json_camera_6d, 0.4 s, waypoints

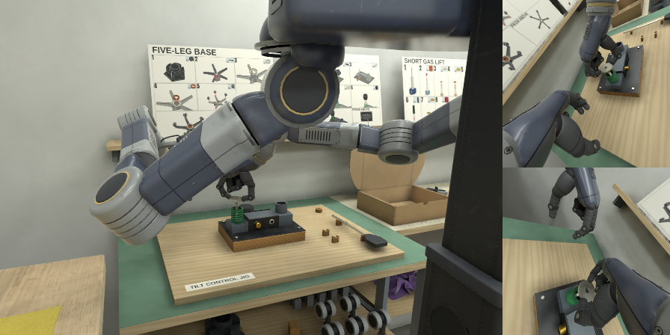R -42 96 978, -1 98 22, -91 -9 40, 21, tips 17 22 107, 17 70 107, 6 45 63, -10 42 56, -22 42 51. L -192 85 906, -1 98 22, -41 20 -89, 60, tips 15 -9 125, 24 -85 125, 6 -84 125, -10 -40 66, -21 -39 60. Base. Camera 448, 1 -97 -22
{"right": {"position": [-0.042, 0.096, 0.978], "rotation": [-0.410, 0.196, -0.891, -0.912, -0.094, 0.399], "gripper": 0.021, "thumb": [0.017, 0.022, 0.107], "index": [0.017, 0.070, 0.107], "middle": [0.006, 0.045, 0.063], "ring": [-0.010, 0.042, 0.056], "little": [-0.022, 0.042, 0.051]}, "left": {"position": [-0.192, 0.085, 0.906], "rotation": [0.910, 0.097, -0.402, -0.414, 0.199, -0.888], "gripper": 0.060, "thumb": [0.015, -0.009, 0.125], "index": [0.024, -0.085, 0.125], "middle": [0.006, -0.084, 0.125], "ring": [-0.010, -0.040, 0.066], "little": [-0.021, -0.039, 0.060]}, "base": [0.000, 0.000, 0.000]}

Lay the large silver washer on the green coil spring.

{"right": {"position": [-0.042, 0.101, 0.980], "rotation": [-0.410, 0.196, -0.891, -0.912, -0.095, 0.399], "gripper": 0.006, "thumb": [0.017, 0.029, 0.104], "index": [0.018, 0.063, 0.105], "middle": [0.006, 0.045, 0.063], "ring": [-0.010, 0.041, 0.057], "little": [-0.022, 0.042, 0.051]}, "left": {"position": [-0.193, 0.085, 0.906], "rotation": [0.910, 0.097, -0.402, -0.414, 0.199, -0.888], "gripper": 0.061, "thumb": [0.015, -0.008, 0.125], "index": [0.024, -0.085, 0.125], "middle": [0.006, -0.084, 0.125], "ring": [-0.010, -0.040, 0.065], "little": [-0.021, -0.039, 0.059]}, "base": [0.000, 0.000, 0.000]}
